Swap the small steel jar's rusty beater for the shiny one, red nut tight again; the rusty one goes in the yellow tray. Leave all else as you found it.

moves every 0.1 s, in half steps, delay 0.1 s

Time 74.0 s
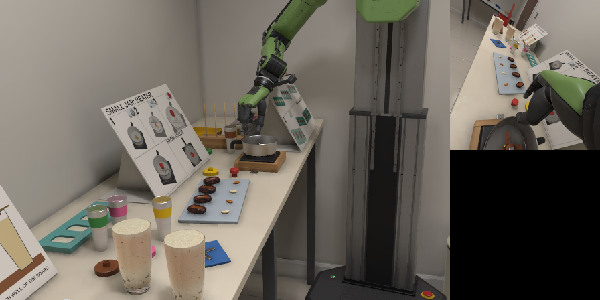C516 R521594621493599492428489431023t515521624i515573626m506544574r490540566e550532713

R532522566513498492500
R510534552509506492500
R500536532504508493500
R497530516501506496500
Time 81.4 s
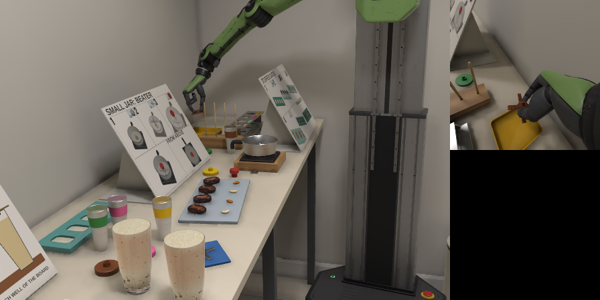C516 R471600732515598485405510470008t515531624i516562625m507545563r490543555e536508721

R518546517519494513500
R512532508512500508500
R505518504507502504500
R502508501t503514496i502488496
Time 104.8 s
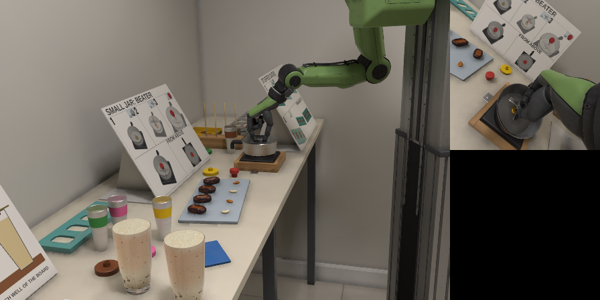C516 R526605635501600498401501517008t515530624i515561625m506545562r490543555e622553651

R500512500
R500512500
R500510500
R501510498
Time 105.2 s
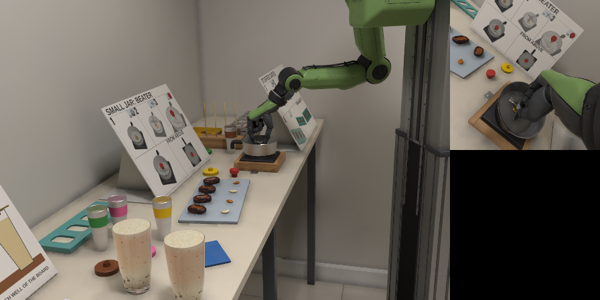C516 R526608635501600498401501516008t515530624i515561625m506545562r490543555e622553650

R501512498499498502500
R502514501
R502512501t501514496
hold
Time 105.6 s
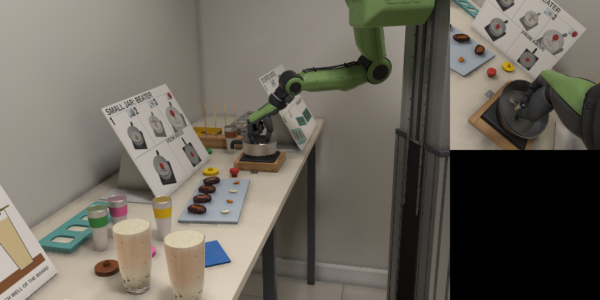C516 R526610635500600498401500515008t515530624i515562625m506545562r490543555e622553650

R501502498
hold
hold
Rt502512497i502488496
Rt501505499i501495499
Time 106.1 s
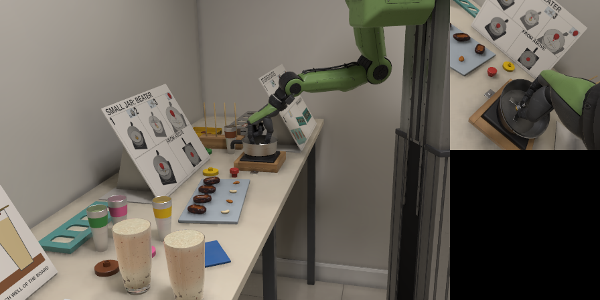C516 R526611635500600498401500515008t515530624i515562625m506545562r490543555e622554649

Rt500499500i500501500
R500496500t500498500i500502500
R500480500t500497500i500503500
R500462500500502500500t500496500i500503500
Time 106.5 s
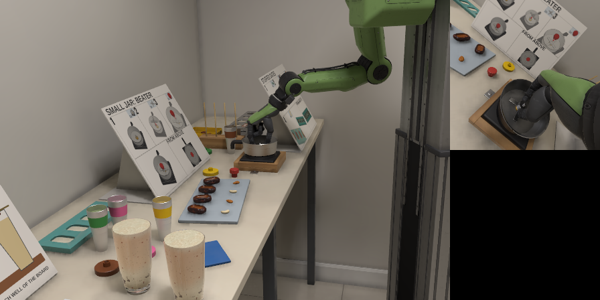C516 R526610635500600498401500515011t515529624i515564626m506545562r490543555e622554649

R503444499503502499500t500491500i499510500m500499504r500498504
R498434495504498501500t500493500r500497506
R471444486504492508500i500506500m500499508r500498508
R441464474504486514500m500499507
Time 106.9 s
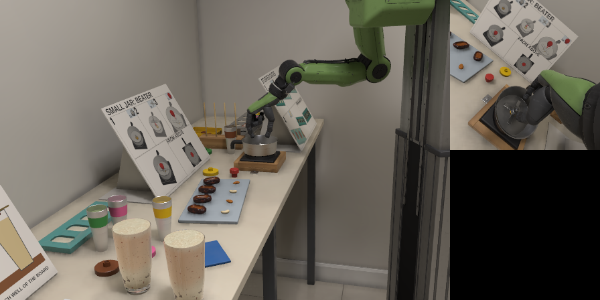C516 R526600635499600499401499516022t514521624i515572626m506544565r490541559e622553652

R433478460507478515500m500500506r500500504
R439488449509476511500m500500502
R445502439500484506500m500500502r500500502
R450518430492492504500
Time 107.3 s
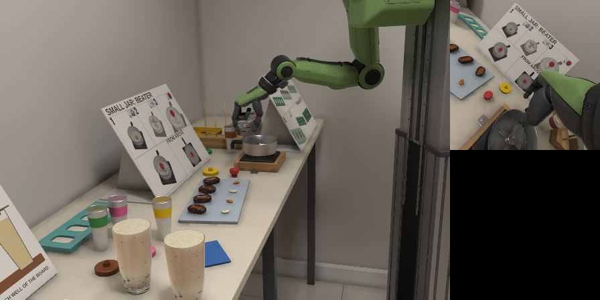C516 R513594627490599503401490502024t514520624i515574626m506544573r490540565e614557643

R463544435493492496500
R477564443498490487500
R488566454501486484500
R496554463503486486500
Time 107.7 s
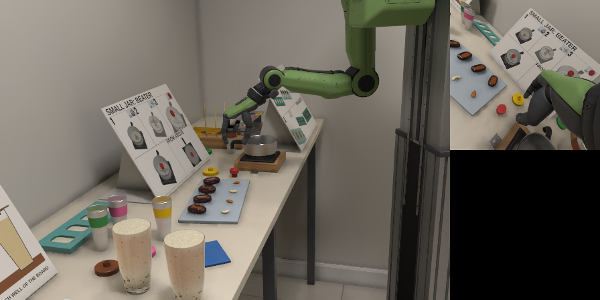C516 R505602614493600499400493495024t514520624i515574626m506543574r490541566e605561628

R498540474503490492500
R497528484
R499516491
R499506496500500500500
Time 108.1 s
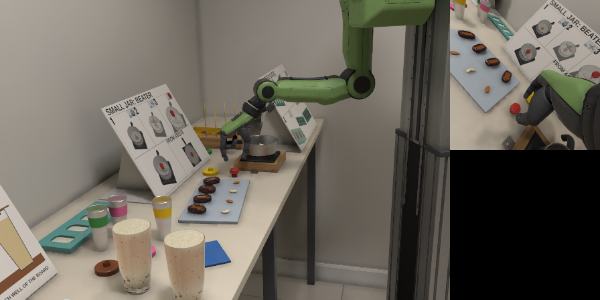C516 R505612608500600500401500487024t514520624i515574626m506543574r490541566e601561623

R500500500
hold
hold
hold
R498516499
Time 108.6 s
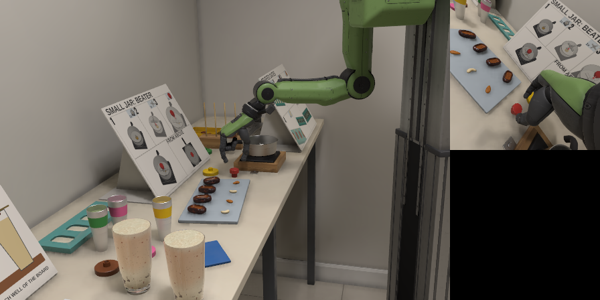C516 R505612608500600500401500487024t514520624i515574626m506543574r490541566e601561622

R496532499
R496538499
R498532499
R500526500
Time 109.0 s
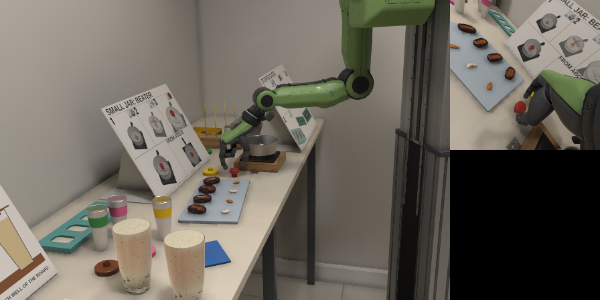C516 R504619608500600500401500487024t514520624i515574626m506543574r490541566e600561622

R500518500
R500508500
hold
hold
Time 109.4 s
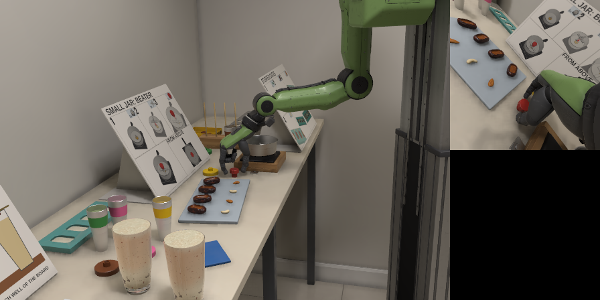C516 R504622608500600500401500487024t514520624i515574626m506543574r490541566e599561622

R500500500t501505500i500494500
hold
Ri500493499
Rt500504500i500493499
hold
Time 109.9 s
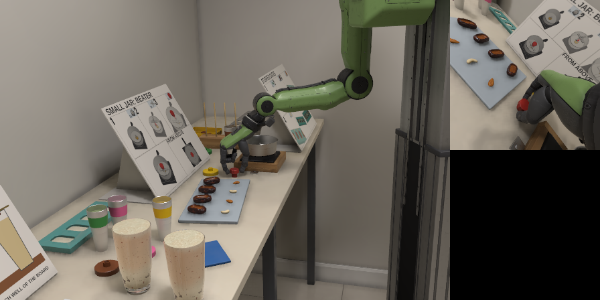C516 R504622608500600500401500487016t515524624i515568625m506543574r490541566e599561622

R500500500t500504500i500499500
Rt500503499i500498499r500500499
Rt500505499i500495499m500500497r500500497
hold
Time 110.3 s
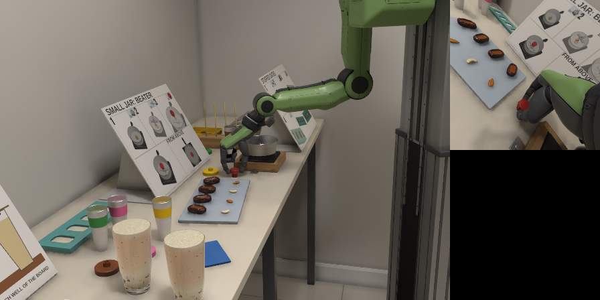C516 R504622608500600500401500487014t515526624i515566625m506543574r490541566e599561622

Rt500505499i501493499m500500497r500500497
Rt500506499m500500497r500500497
Rm500500497r500500497
Rm500500497r500500497
